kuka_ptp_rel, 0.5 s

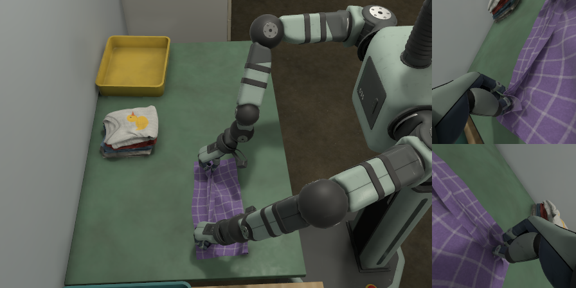R joints 97 1 43 87 42 29 -2, 539 -36 802, 0 0 -100, 100 -2 0, 0, tips 12 32 105, 18 42 105, 4 41 106, -10 38 102. L joints 104 29 20 92 -3 12 -55, 552 207 802, 1 -1 -100, -90 44 -1, 0, tips 13 -42 101, 20 -48 106, 4 -40 103, -10 -38 102. Torso joints 758. Base. Camera 551 741 1920, -3 -62 -79, -100 5 -1

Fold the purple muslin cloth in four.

R: PTP_REL {A1 -0.11, A2 -0.04, A3 0.11, A4 2.97, A5 1.28, A6 2.29, A7 2.35}
L: PTP_REL {A1 -0.56, A2 -0.27, A3 -0.01, A4 -0.27, A5 -0.14, A6 0.48, A7 -0.06}
